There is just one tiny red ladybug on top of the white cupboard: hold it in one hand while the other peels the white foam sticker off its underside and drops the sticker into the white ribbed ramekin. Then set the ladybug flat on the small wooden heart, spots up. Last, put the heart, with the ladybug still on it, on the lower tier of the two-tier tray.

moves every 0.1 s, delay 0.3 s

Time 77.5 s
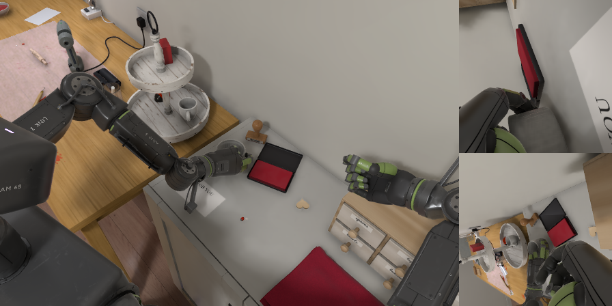C550 R557632358410485541514580559010t518529606i518565608m506543575r490540566l479539559e550649269 L500697414505552586400500506076t515497625i524406626m506405625r490457556l478458551e414632402

L499498500
hold
hold
hold
L498499499
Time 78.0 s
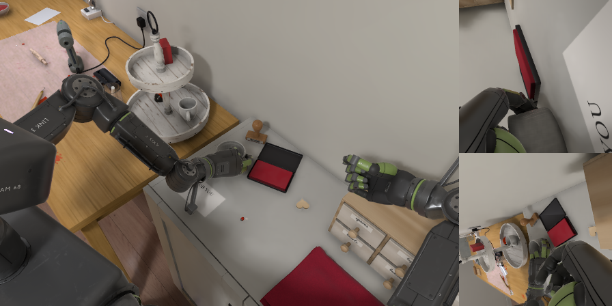C550 R557632358410485541514580559010t518529606i518565608m506543575r490540566l479539559e550649269 L500698414505552586400500506076t515497624i524406626m506405625r490457556l478458551e414633402

hold
Lt501478499m500511499
Lt501489500i500506500m500505500
Lt500501500i500499500m500499500
Lt500502500i500497500m500497500
Lt500504500i500496500m500496500
Lt500512499i500491499m500489500r500502502l500501502
Lt500513498i500492499m500491500r500501504l501502503
Li500494499r500503505l501502506
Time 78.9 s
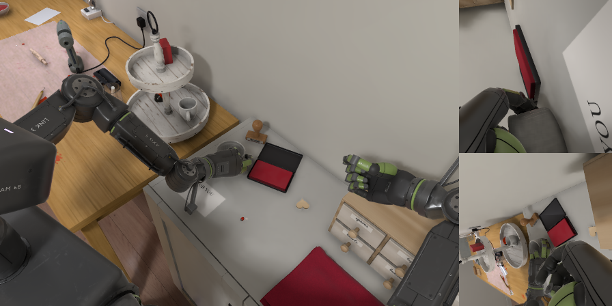C550 R557632358410485541514580559010t518529606i518565608m506543575r490540566l479539559e550649269 L500698414505552586400500506080t515499624i524404626m507404625r490457556l478458551e414633402

Lr500501506l500500504
Lt500501500r500500504l500501503
Lr500500504l500500502
Lr500500502
Lr500500502l500500502
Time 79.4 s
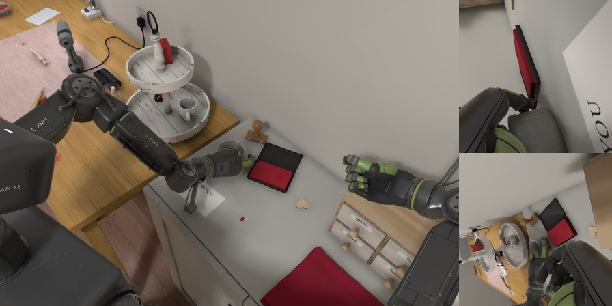C550 R557632358410485541514580559010t518529606i518565608m506543575r490540566l479539559e550649269 L500698414505552586400500506096t515512623i524394624m507394625r490460561l478460556e414633402

hold
Rt500501500i500499500 Lr500500501
R493500501500499498500t500502500m500500499 L499494500l501500501
R486503502501498496500t500505498i500495498m500500497r500500498l500500498 L499487500
R480507503502496492500t500502499i500498499m500500499r500500499l499500500 L498478500
R478509504504494487500t500504499i500496499m500500498r500500498l500500498 L498471500
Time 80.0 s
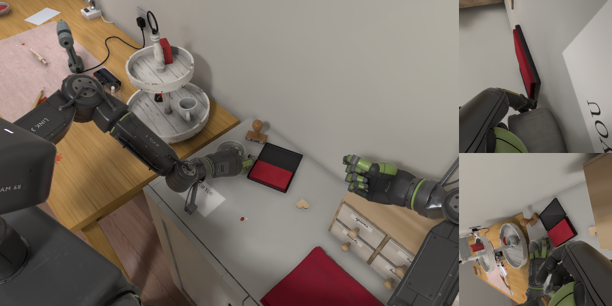C550 R557632358410485541514580559010t518529606i518565608m506543575r490540566l479539559e550649269 L500698414505552586400500506096t515513623i524394624m507394625r490459565l478461559e414633402

R478510505504492485500t500499501i500501501m500500502r500500501l500500501 L496466500498500500500e494476502
R479512505504491484500 L493463499495500500500e488472503
R481512504504491484500 L488466498490499500500e482474504
R481512504504492484500 L482474496485498500500e476479505
R482511503505492484500 L478477496483497500500
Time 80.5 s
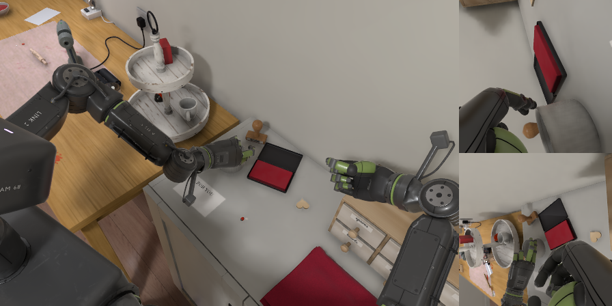C550 R548637360405500532522574564004t518533605i518561607m506543572r490540564l479539558e550651269 L499686414505553585400500506096t515513623i524394624m507394625r490460566l479461560e411625403

R483513503505491484500 L476482496483497500500
R484513504504492484500 L475484496483498500500
R484513504504492484500 L474485495482498499500
R484513503504492485500 L473487495482497499500
R485514502504492485500 L473488496483497500500
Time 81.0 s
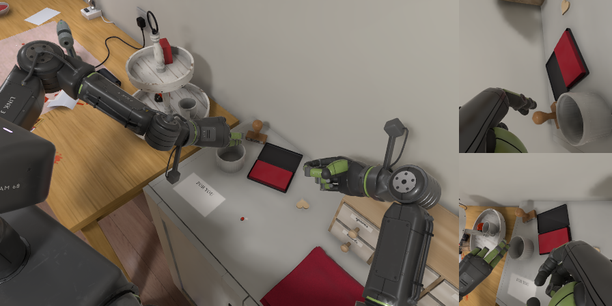C550 R539646361406528518531560574006t518532606i518563607m506543574r490540566l479539559e549652271 L490673411503573568400502502096t515513623i524394624m507394625r490460566l479461560e397613406

R485514502504492484500 L472490496483498500500
R485514503504491484500 L471491496482498500500
R485515503504491484500 L470492496482498500500
R485516503505492484500 L469492496482497500500
R486516502505492484500 L469493495482497500500
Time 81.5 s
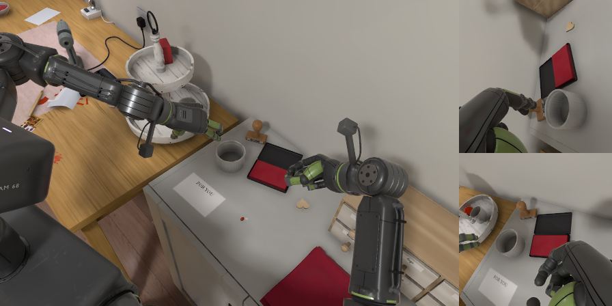C550 R531655363416554507535544583006t518532606i518563607m506543574r490540566l479539559e549653272 L476667408502591541400503497096t515513623i524394624m507394625r490460566l479461560e378610406

R486516502504492484500 L468495495482498500500
R486517502504492484500 L467496496482498500500e468507491
R486518501504492485500 L465497497482498501500
R487518501505492485500 L468499497485498500500
R487519501505491484500 L475501497488498500500
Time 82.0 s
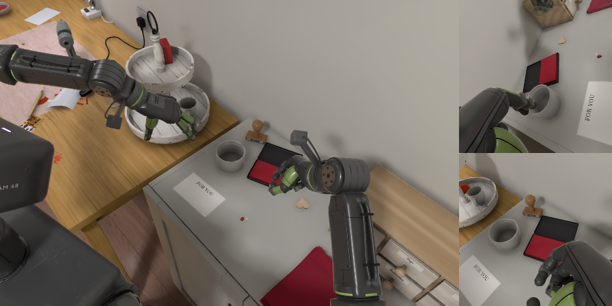C550 R525665365436576500532527591006t518532606i518563607m506543574r490540566l479539559e548655273 L459664404502600508400503492096t515513623i524394624m507394625r490460566l479461560e359613404

R487520502504491484500 L484501498493499501500
R487522501504492484500
R488522501504492485500 L499499499499500500500
R489523500504492485500
R489527500505492484500
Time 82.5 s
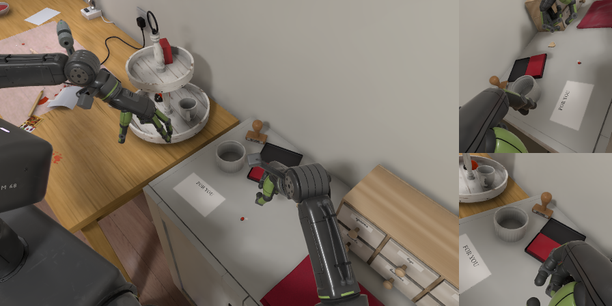C550 R518677366461592498522511597006t518532606i518563607m506543574r490540566l479539559e547658274 L445664402502599484401500489096t515513623i524394624m507394625r490460566l479461560e345617399

R489531500505492484500
R491530500503494489500
R494528500502497495500
R498519499
hold
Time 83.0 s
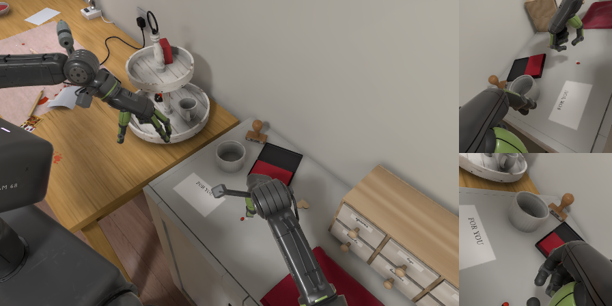C550 R514692367491600502509499600006t518532606i518563607m506543574r490540566l479539559e545664274 L444664402502598483401500489096t515513623i524394624m507394625r490460566l479461560e345618399

R500500499
R500499499
hold
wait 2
R502499499
hold
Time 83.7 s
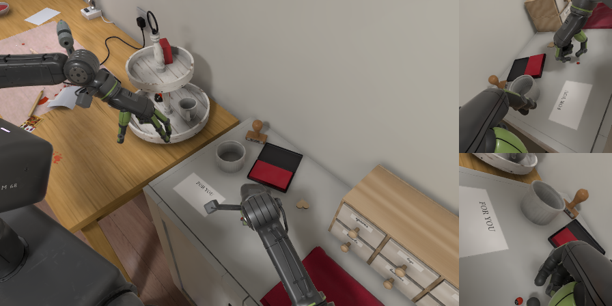C550 R512700367495600503506497600006t518532606i518563607m506543574r490540566l479539559e543667272 L444664402502598483401500489096t515513623i524394624m507394625r490460566l479461560e345618399

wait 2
R500501498
R500503496
R499506494
R499508494
R500507495
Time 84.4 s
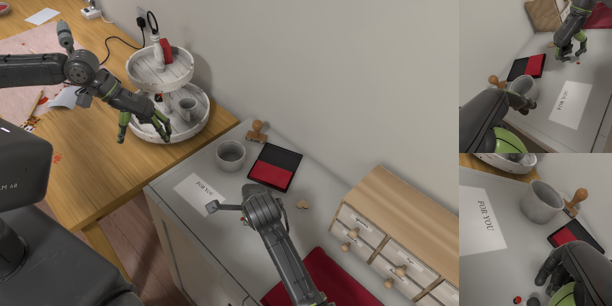C550 R513701367495600503506497600006t518532606i518563607m506543574r490540566l479539559e543667272 L444664402502598483401500489096t515513623i524394624m507394625r490460566l479461560e345618399

R500505497
R500502499
hold
hold
hold
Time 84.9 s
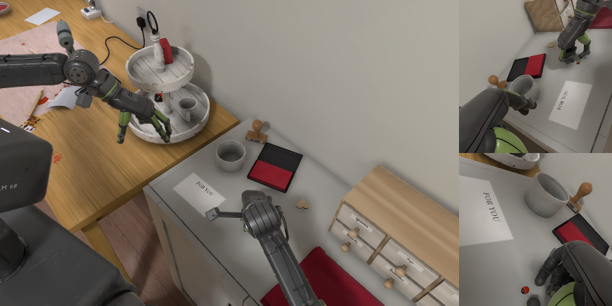C550 R513704365495600503506497600006t518532606i518563607m506543574r490540566l479539559e542668269 L444664402502598483401500489096t515513623i524394624m507394625r490460566l479461560e345618399

R500500499
R500501500
R501502500
R501502500
R500501500
R500501500
R501501500
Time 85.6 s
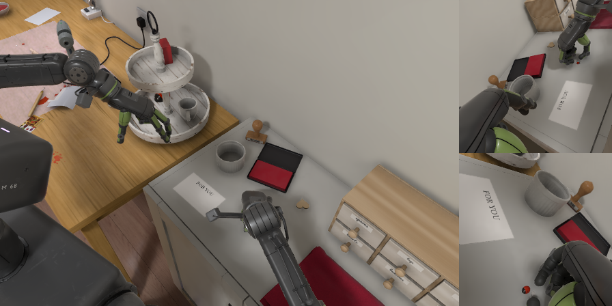C550 R513705365495600503506497600006t518532606i518563607m506543574r490540566l479539559e542668269 L444664402502598483401500489096t515513623i524394624m507394625r490460566l479461560e345618399

R501502500
R500499499t500499501
hold
hold
hold
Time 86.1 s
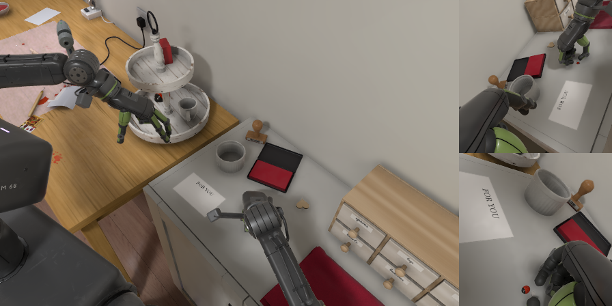C550 R514706366495600503506497600006t518532606i518562607m506543574r490540566l479539559e542668269 L444664402502598483401500489096t515513623i524394624m507394625r490460566l479461560e345618399

hold
Rt499500501
hold
Rt499499501
R500500499
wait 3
Rt500504500i500496500
hold
Rt500504500i500495500
Rt500503500i501495500
Ri501495500
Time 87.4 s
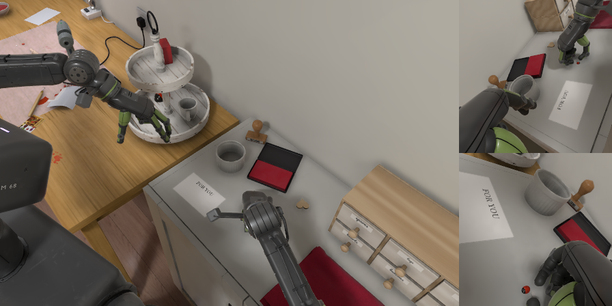C550 R513706365495600503506497600006t517532606i518562607m506543574r490540566l479539559e542668269 L444664402502598483401500489096t515513623i524394624m507394625r490460566l479461560e345618399

Rt500498500i501495500
R499499499t500496500i500495500
Rt500499500i500499500m500500499
Rt500501500m500500498r500500499l500500499
Rr500500498
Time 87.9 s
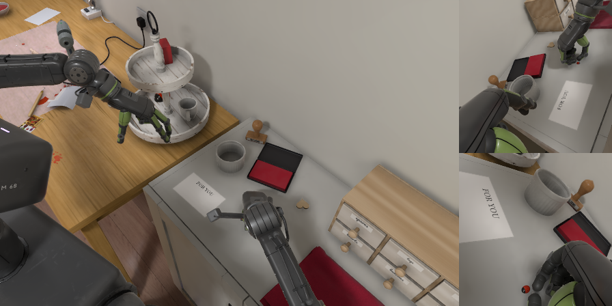C550 R514706365495600503506497600000t518536606i519554608m506543574r490540566l479539559e542668269 L444664402502598483401500489096t515513623i524394624m507394625r490460566l479461560e345618399

Rt500502500m500500498l501500498
Ri500499500
Rr500501499
hold
R500497499t500501500
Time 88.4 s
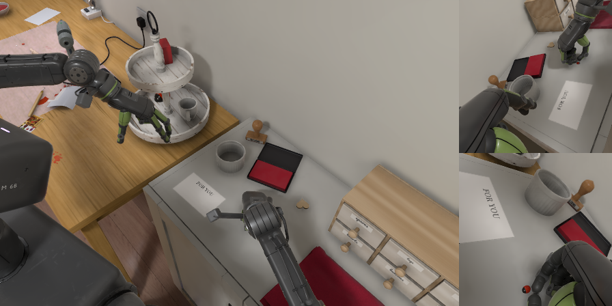C550 R513706365495600503506497600000t518536606i519553608m506543572r490540564l479539558e542668269 L444664402502598483401500489096t515513623i524394624m507394625r490460566l479461560e345618399

R500495499
R500493500
R500491500i500499499
R500488499
R500490499
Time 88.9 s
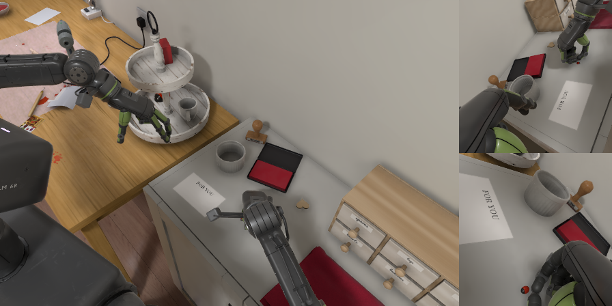C550 R513705365495600503506497600000t518536606i519553608m506543572r490541563l479539557e542668269 L444664402502598483401500489096t515513623i524394624m507394625r490460566l479461560e345618399

R499495499t500502499i500499500
R499498499
hold
hold
R500490502
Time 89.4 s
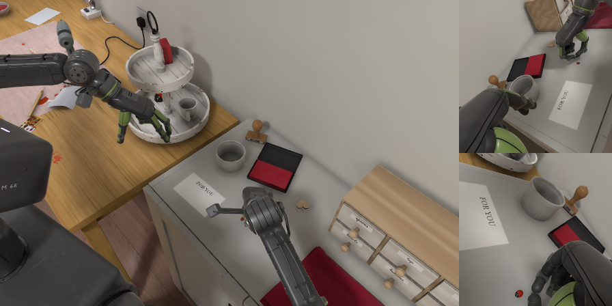C550 R513701365495600503506497600000t518536606i519553608m506543572r490541563l479539557e543667270 L444664402502598483401500489096t515513623i524394624m507394625r490460566l479461560e345618399

R499481507501501499500
R495475518502502498500
R492475529504502498500
R492478537504502498500
R491483539504502498500
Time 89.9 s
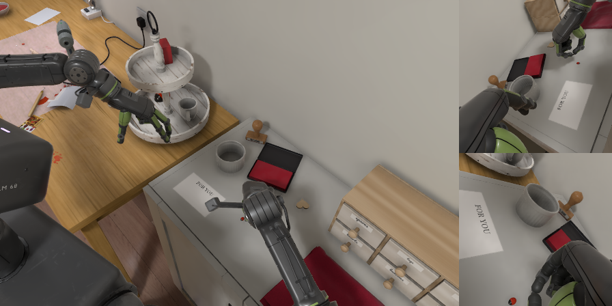C550 R513696368496600504507496600000t517537606i519553608m506543572r490541563l479539557e543666272 L444664402502598483401500489096t515513623i524394624m507394625r490460566l479461560e345618399

R490487541505502498500
R490490541505503498500
R491493542505503498500
R491496542505502497500
R491501542505502497500
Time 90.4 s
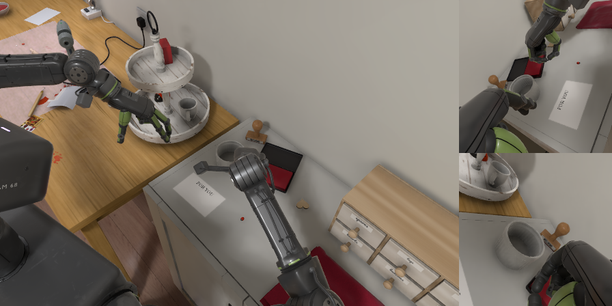C550 R508687389499599512511489599000t517537606i519553608m506543572r490541563l479539557e539667293 L444664402502598483401500489096t515513623i524394624m507394625r490460566l479461560e345618399

R491506539505502498500
R493510529
R496511518502501499500
R499507508
hold
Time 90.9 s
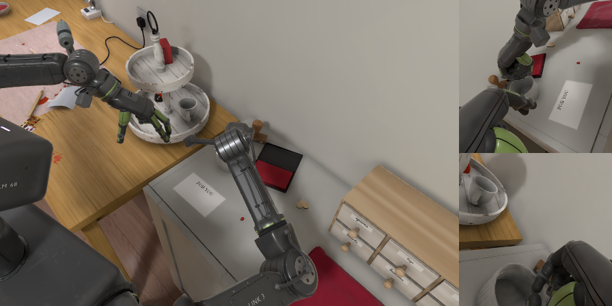C550 R504688412504598519514481597000t517537606i519553608m506543572r490541563l479539557e529667311 L444664402502598483401500489096t515513623i524394624m507394625r490460566l479461560e345618399

hold
hold
R499499494
R498499491t500501500
R499499492t500501500i500499500
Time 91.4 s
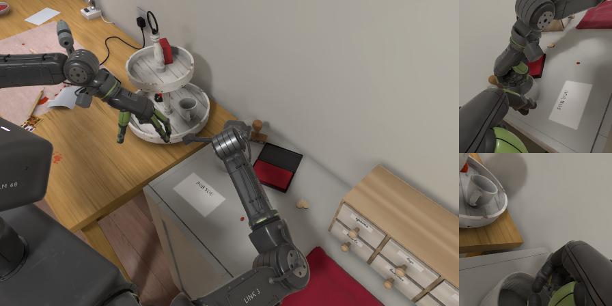C550 R503690416505598520514480597000t517537606i519553608m506543572r490541563l479539557e525667314 L444664402502598483401500489096t515513623i524394624m507394625r490460566l479461560e345617399

R500499496t500499500i500501500
Rt500496500i500504500
Rt500494501i499506500
Rt500491501i498512500m500500501r500500501l500500501
Rt500494500m500500502r500500502l500500502
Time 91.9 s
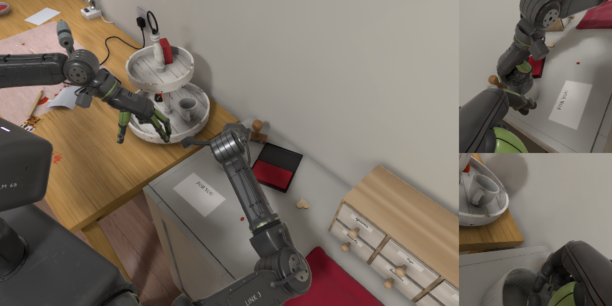C550 R503690414505598520514480597000t517536606i519553608m506543571r490541563l479539557e526668313 L444664402502598483401500489096t515513623i524394624m507394625r490460566l479461560e345617399

hold
Rm500500502r500500502
hold
hold
hold
R501494496500497500500t500502499i500498499e506494498
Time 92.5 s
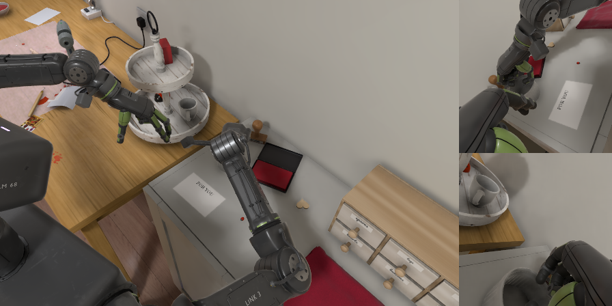C550 R502690414505598520514480597012t517528607i517566608m507543574r490541566l479539559e526668313 L444664402502598483401500489096t515513623i524394624m507394625r490460566l479461560e345618399

R502489491499493500500m500500498r500500499l500500499
R504487484498489500500m500501500r500499500l501500500
R505490477497486499500m500500499r500500499l500500499
R505493473497484499500i500499500m500500499r500500498
R505496471496483500500m500500498l500500499
R506499470496483500500m500500501r500500501l500500501
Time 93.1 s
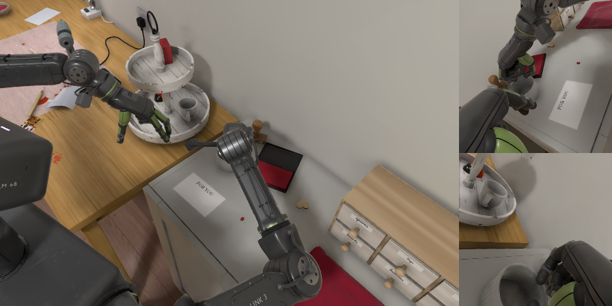C550 R503687409503598518502482598010t517529606i518564607m507543573r490540566l479539559e530665310 L444664402502598483401500489096t515513623i524394624m507394625r490460566l479461560e345617399

R506501470496483499500t500501500i500499500m500500501r500500501l501500500
R506503469496483499500m500500502l500500501
R506504469496484500500m500500499l500500499
R506506469496484500500t500500501m500500501r500500501l500500501
R505507469496483499500t500500501
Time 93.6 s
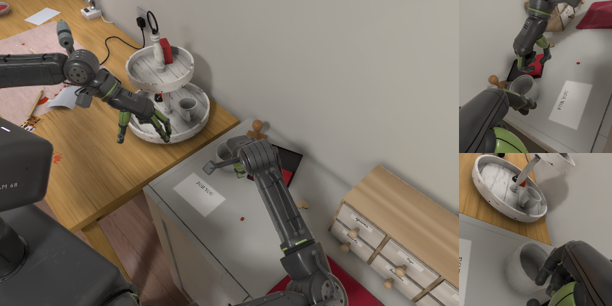C550 R506686393500599512471489595008t517530606i518563607m507543573r490540565l479539559e539662298 L444664402502598483401500489096t515513623i524394624m507394625r490460566l479461560e345618399

R505509469496483499500
R506512470497484499500
R506516471497484500500
R504520473496484500500
R503521480497489499500
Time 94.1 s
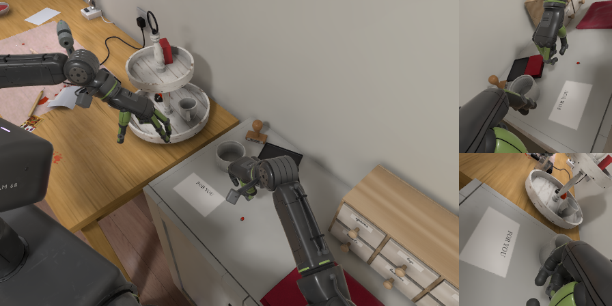C550 R509690377499600505443495582007t517531607i518563607m507543574r490540566l479539560e544660287 L444664402502598483401500489096t515513623i524394624m507394625r490460566l479461560e345618399

R502519488499494499500
R500512495
hold
hold
R500499499
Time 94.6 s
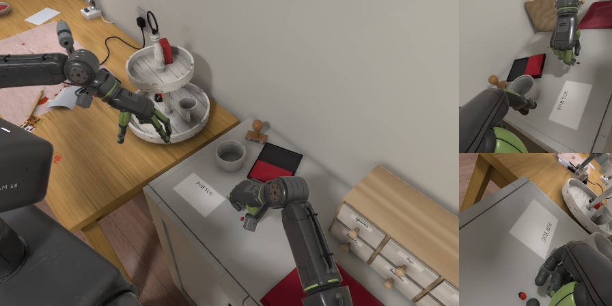C550 R511701366500600501428499569007t517531607i518563607m507543574r490540566l479539560e545662279 L444664402502598483401500489096t515513623i524394624m507394625r490460566l479461560e345618399

hold
R499502498499500500500t500502499i500499500m500500499r500500499l500500499
R498506498t500501500i500500501m500501500r499500500l501500500
R498508498i500499500m500500499r500500499l500500499
R499508499t500501500m500500499r500500499l500500499
R499504499500501500500m500500501r500500501l500500501
Ri500499499m499500500r500500499l501500500
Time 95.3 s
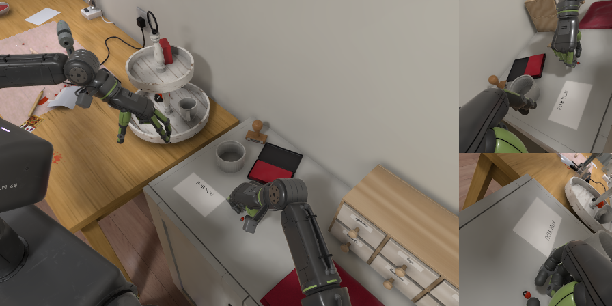C550 R511703366500600500428500569006t517532606i518563608m507543573r490540566l479539559e544663279 L444664402502598483401500489096t515513623i524394624m507394625r490460566l479461560e345618399

R500499499m500500499l500500499
Ri500499500m500500498r500500498
hold
R500500499
Rm500500502r500500502l501500502
R499500499
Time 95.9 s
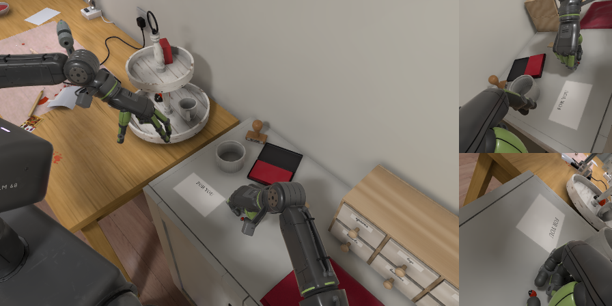C550 R510705366500600500428500570005t517533606i518561607m507543572r490540564l478539558e544664278 L444664402502598483401500489096t515513623i524394624m507394625r490460566l479461560e345618399

R499500499
hold
R500500499
hold
hold
R500500499500500501500
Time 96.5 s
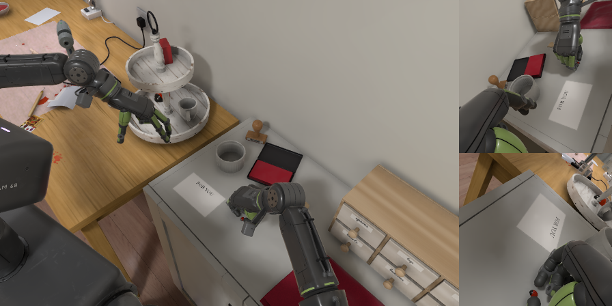C550 R510706366500600500428500570004t517533606i518561607m507543574r490540566l479539560e544664278 L444664402502598483401500489096t515513623i524394624m507394625r490460566l479461560e345618399

R500501499499500503500
R500501499498500505500
R500502499i500500501
hold
R500501499
hold
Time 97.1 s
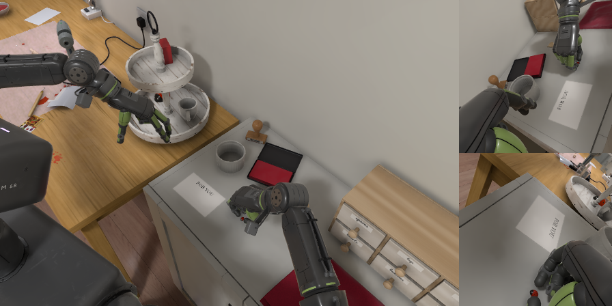C550 R510706366495600498428498570004t517533606i518561607m507543574r490540566l479539560e543665278 L444664402502598483401500489096t515513623i524394624m507394625r490460566l479461560e345618399

Rt500500501
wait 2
Rt500505501i500495501
Ri500495500
Rt500504500
Ri501495500
Rt500496500i500499500
Rt500499499i500498499m500500499r500500499l500500499
Rt500500498i500498498m500500497r500500497l500500497
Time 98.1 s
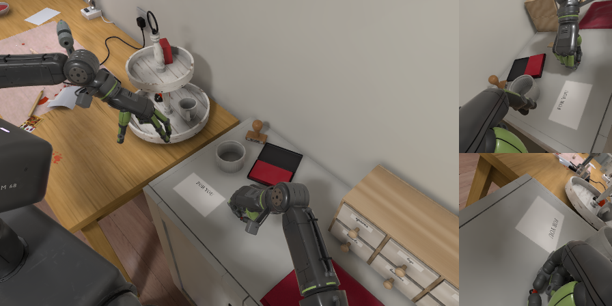C550 R510706366495600498428497570000t518537606i518557608m507543574r490540566l479539560e543665279 L444664402502598483401500489096t515513623i524394624m507394625r490460566l479461560e345618399

Rt500502499i500497499
Rm500500497r500500497
Rm500500497r500500497l501500498
Ri500498500m500500497l501501498
Rt500501500i500499500m500500499r500500499l500500499
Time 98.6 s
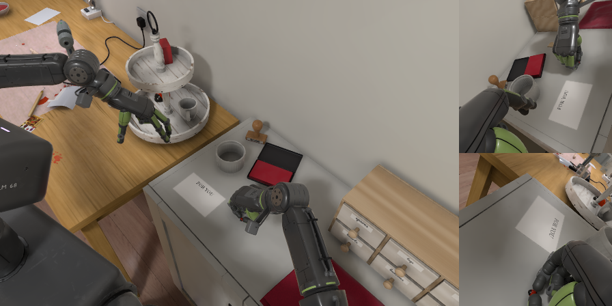C550 R510706366495600498428497569000t517536605i519555607m507543571r490540564l479539557e543665279 L444664402502598483401500489096t515513623i524394624m507394625r490460566l479461560e345618399

Rt500499500i500501500m500500502r500500502l500500501
Rt500497500i500503500r500500502
Rt500495502i499505500
Rt500494501i499506500
hold
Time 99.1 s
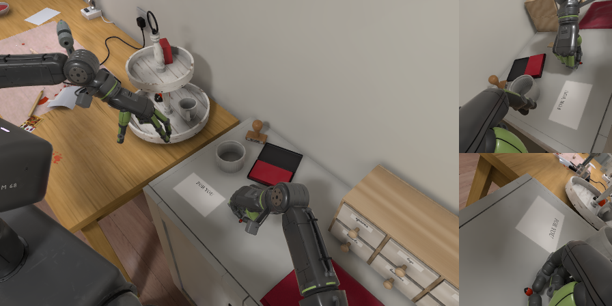C550 R510706366495600498428497570000t517536605i519554607m507543570r490540562l479539556e543665279 L444664402502598483401500489096t515513623i524394624m507394625r490460566l479461560e345618399

R500500499t500495501
Rt500496501
hold
Rt500497501
hold
hold
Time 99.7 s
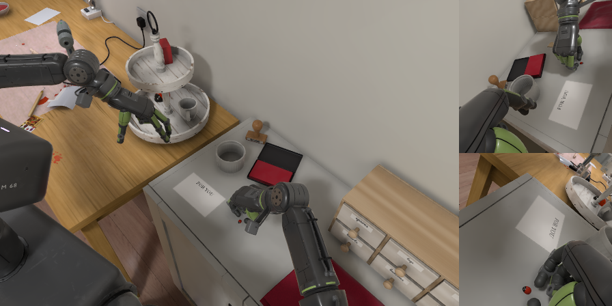C550 R510706366495600498428498570007t517530605i518560606m507543571r490540563l479539557e543665279 L444664402502598483401500489096t515513623i524394624m507394625r490460566l479461560e345618399

R500499499
R500498498500499500500
R498497496500497500500
R496497494501494501500
R495498493501493501500t500503500i499502501m500500501r500500501l500500501
R496499494500494500500m500500502r500500502l500500502
R497500496500496500500
Rt500501500i500501500m499500502r500500502l500500502
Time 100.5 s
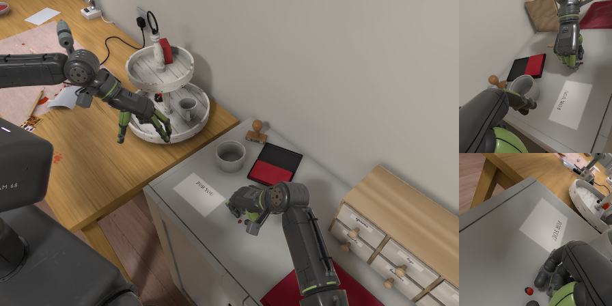C550 R509706365495600498425497566009t517528606i518560606m507543571r490540563l479539557e543665279 L444664402502598483401500489096t515513623i524394624m507394625r490460566l479461560e345618399

R500500499i500501500m499500502
hold
hold
hold
R499500500
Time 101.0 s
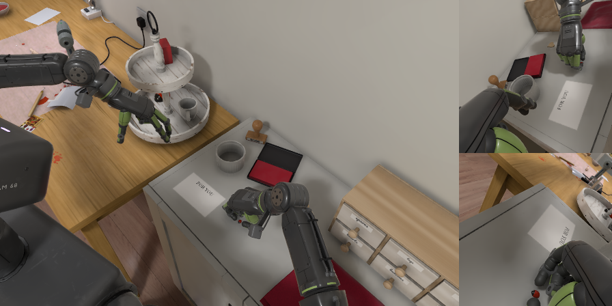C550 R508706363495600498421497561007t517531606i518563607m506543574r490540566l478539559e543665279 L444664402502598483401500489096t515513623i524394624m507394625r490460566l479461560e345618399

hold
hold
R500501499t500500501
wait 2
Rt500504501i500496501
R500500499
Ri500495500
Rt500502500i501495500
Rt500502500i501495500
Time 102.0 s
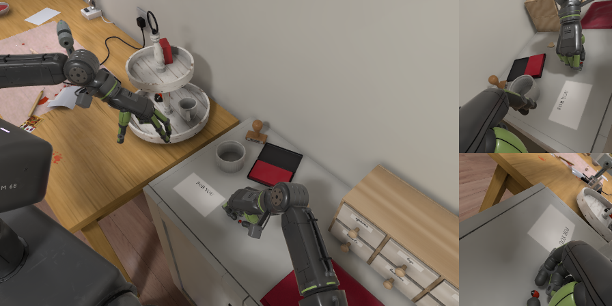C550 R508706363495600498421497561006t517532606i518562608m506543574r490540566l478539559e543665279 L444664402502598483401500489096t515513623i524394624m507394625r490460566l479461560e345618399

Rt500497500i501495500
Ri500495500
Rt500499499i500499499
Rt500502499i500499499m500500498r500500498l500500498
R500500499t500503499m500500497r500500497
